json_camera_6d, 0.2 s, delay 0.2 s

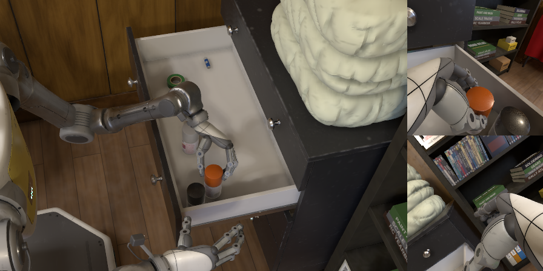R 20 200 1167, 34 -52 79, 94 19 -28, 104, tips 9 -10 133, 25 112 135, 7 113 135, -11 113 131. L 30 107 1478, -11 98 17, -99 -12 5, 45, tips 13 -19 134, 25 -80 136, 7 -81 135, -11 -74 131. Camera 1335, 3 -62 -79
{"right": {"position": [0.020, 0.200, 1.167], "rotation": [0.009, -0.833, -0.553, 0.941, 0.194, -0.278], "gripper": 0.104, "thumb": [0.009, -0.010, 0.133], "index": [0.025, 0.112, 0.135], "middle": [0.007, 0.113, 0.135], "ring": [-0.011, 0.113, 0.131]}, "left": {"position": [0.030, 0.107, 1.478], "rotation": [-0.069, 0.162, -0.984, -0.991, -0.122, 0.049], "gripper": 0.045, "thumb": [0.013, -0.019, 0.134], "index": [0.025, -0.080, 0.136], "middle": [0.007, -0.081, 0.135], "ring": [-0.011, -0.074, 0.131]}}

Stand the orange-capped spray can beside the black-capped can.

{"right": {"position": [0.020, 0.200, 1.167], "rotation": [0.007, -0.834, -0.552, 0.941, 0.193, -0.279], "gripper": 0.104, "thumb": [0.009, -0.010, 0.133], "index": [0.025, 0.112, 0.135], "middle": [0.007, 0.113, 0.135], "ring": [-0.011, 0.113, 0.131]}, "left": {"position": [0.028, 0.111, 1.481], "rotation": [-0.068, 0.162, -0.984, -0.991, -0.121, 0.049], "gripper": 0.030, "thumb": [0.014, -0.040, 0.130], "index": [0.024, -0.067, 0.133], "middle": [0.006, -0.073, 0.133], "ring": [-0.011, -0.074, 0.131]}}
